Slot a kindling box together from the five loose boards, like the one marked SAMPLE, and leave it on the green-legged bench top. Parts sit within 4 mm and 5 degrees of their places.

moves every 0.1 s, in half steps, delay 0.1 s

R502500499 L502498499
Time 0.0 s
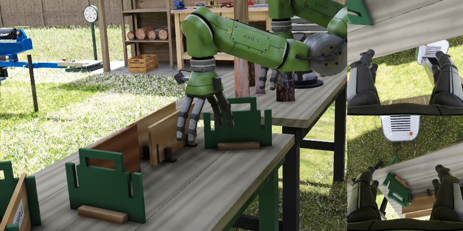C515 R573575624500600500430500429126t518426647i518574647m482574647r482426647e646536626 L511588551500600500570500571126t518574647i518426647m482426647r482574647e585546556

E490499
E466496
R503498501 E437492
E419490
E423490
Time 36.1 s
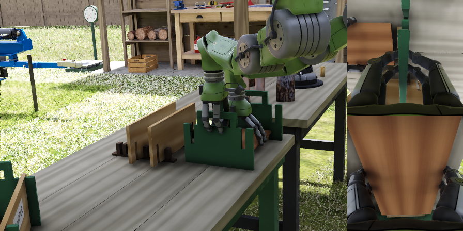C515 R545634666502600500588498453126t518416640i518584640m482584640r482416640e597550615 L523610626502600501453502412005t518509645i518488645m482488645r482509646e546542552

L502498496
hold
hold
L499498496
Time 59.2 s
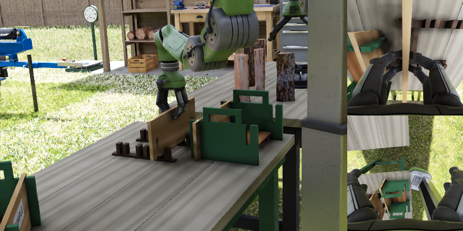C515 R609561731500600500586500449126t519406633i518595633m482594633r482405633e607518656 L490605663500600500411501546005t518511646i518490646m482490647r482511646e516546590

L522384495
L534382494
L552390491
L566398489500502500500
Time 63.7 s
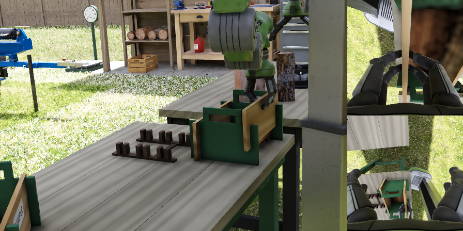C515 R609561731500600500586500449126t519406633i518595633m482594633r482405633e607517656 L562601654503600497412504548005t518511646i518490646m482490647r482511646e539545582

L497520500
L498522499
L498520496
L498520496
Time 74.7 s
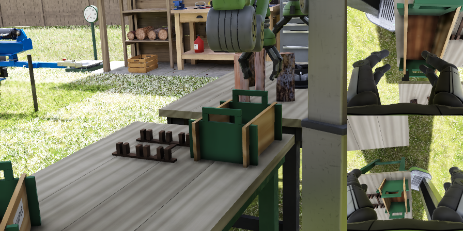C515 R609561731500600500586500449126t519406633i518595633m482594633r482405633e607518656 L562576654500600500412500547069t518543647i518458647m482457647r482542647e540534583

hold
hold
hold
hold
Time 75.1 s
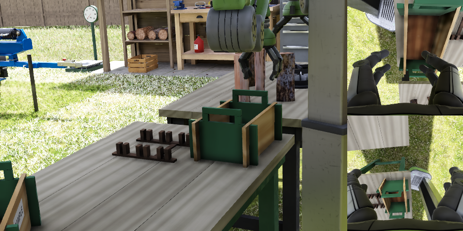C515 R609561731500600500586500449126t519406633i518595633m482594633r482405633e607518656 L562576654500600500412500547069t518543647i518458647m482457647r482542647e540534583

done
